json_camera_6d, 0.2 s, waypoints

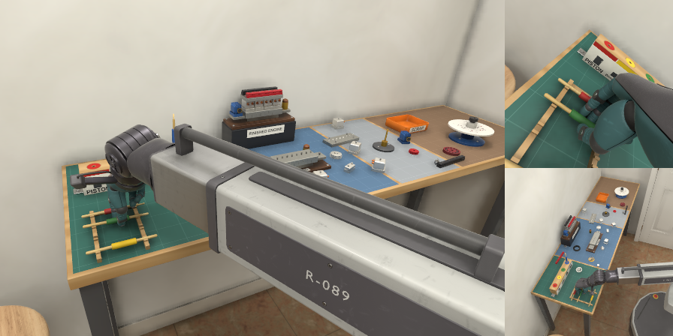R -275 103 732, -11 89 44, -44 -44 78, 9, tips 15 37 121, 23 62 122, 7 60 123, -8 31 77, -18 31 69. Base. Camera 475, 4 -87 -48
{"arm": {"position": [-0.275, 0.103, 0.732], "rotation": [-0.889, 0.108, -0.445, -0.444, -0.442, 0.779], "gripper": 0.009, "thumb": [0.015, 0.037, 0.121], "index": [0.023, 0.062, 0.122], "middle": [0.007, 0.060, 0.123], "ring": [-0.008, 0.031, 0.077], "little": [-0.018, 0.031, 0.069]}, "base": [0.000, 0.000, 0.000]}

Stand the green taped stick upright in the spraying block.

{"arm": {"position": [-0.275, 0.100, 0.730], "rotation": [-0.889, 0.108, -0.445, -0.444, -0.442, 0.779], "gripper": 0.000, "thumb": [0.016, 0.043, 0.119], "index": [0.023, 0.060, 0.122], "middle": [0.006, 0.054, 0.121], "ring": [-0.008, 0.030, 0.073], "little": [-0.016, 0.030, 0.065]}, "base": [0.000, 0.000, 0.000]}
